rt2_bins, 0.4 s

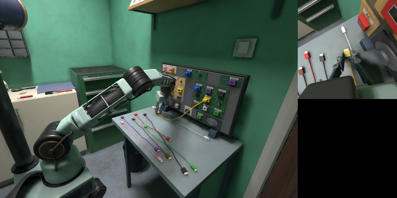R 684 92 27, 14 38 -91, 93 -36 0, 22. Base. Camera -14 -516 488, 65 67 -37, 72 -69 2

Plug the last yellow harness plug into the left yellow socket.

0 125 121 145 128 128 128 255 128 128 128
